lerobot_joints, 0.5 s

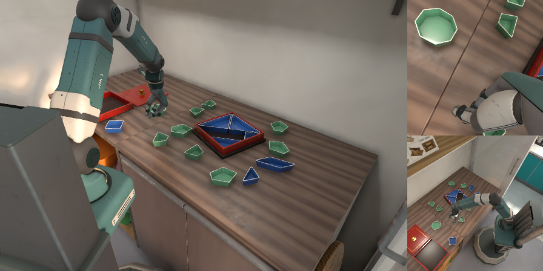R joints -1 32 100 49 46, 546 41 91, -43 43 -79, 55 -57 -61, 0, tips 40 43 121, 19 50 122, 5 41 65. Torso joints 543. Base. Camera -333 -409 640, 81 20 -56, 25 -97 1
{"j1.pos": -0.7, "j2.pos": 31.6, "j3.pos": 99.6, "j4.pos": 49.4, "j5.pos": 46.4, "grip.pos": 0, "thumb_x.pos": 39.7, "thumb_y.pos": 43.4, "thumb_z.pos": 121.5, "index_x.pos": 19.4, "index_y.pos": 50.1, "index_z.pos": 121.8, "middle_x.pos": 5.3, "middle_y.pos": 41.2, "middle_z.pos": 65.2, "t1.pos": 543.5, "forward.pos": 0.0, "left.pos": 0.0, "turn_left.pos": 0.0}

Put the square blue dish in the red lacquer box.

{"j1.pos": -16.0, "j2.pos": 39.0, "j3.pos": 90.3, "j4.pos": 50.7, "j5.pos": 11.9, "grip.pos": 0, "thumb_x.pos": 39.7, "thumb_y.pos": 43.4, "thumb_z.pos": 121.4, "index_x.pos": 19.4, "index_y.pos": 49.9, "index_z.pos": 122.0, "middle_x.pos": 5.4, "middle_y.pos": 41.7, "middle_z.pos": 65.5, "t1.pos": 543.4, "forward.pos": 0.0, "left.pos": 0.0, "turn_left.pos": 0.0}
